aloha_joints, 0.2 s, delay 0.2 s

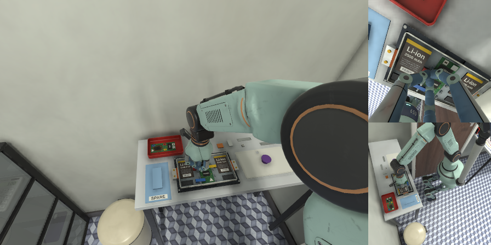R joints -24 20 102 -6 48 104, 429 194 828, 0 0 -100, 24 -97 0, 0, tips 0 -4 145, 4 4 145, -5 4 145. Torso joints 134. Base. Camera 67 216 1390, 73 6 -68, 8 -100 0
[-0.418, 0.347, 1.773, -0.111, 0.839, 1.818, 0.00, 0.000, -0.004, 0.145, 0.004, 0.004, 0.145, -0.005, 0.004, 0.145, 0.134, 0.000, 0.000, 0.000]

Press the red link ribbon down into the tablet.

[-0.415, 0.381, 1.777, -0.113, 0.807, 1.820, 0.41, 0.000, 0.032, 0.114, -0.036, -0.021, 0.096, 0.035, -0.020, 0.096, 0.134, 0.000, 0.000, 0.000]
